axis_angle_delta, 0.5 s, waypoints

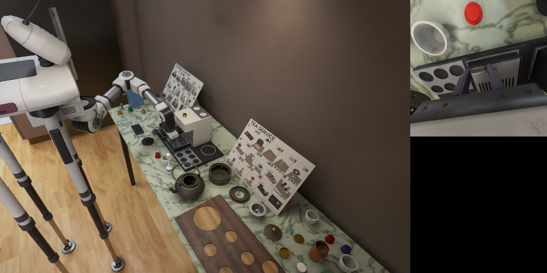R 639 -134 64, 13 0 -99, 1 100 0, 38. Base. Camera 193 -1096 964, 45 64 -62, 84 -54 4

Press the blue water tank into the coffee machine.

position: -0.4 1.6 3.5
base: 0.0 0.0 0.0
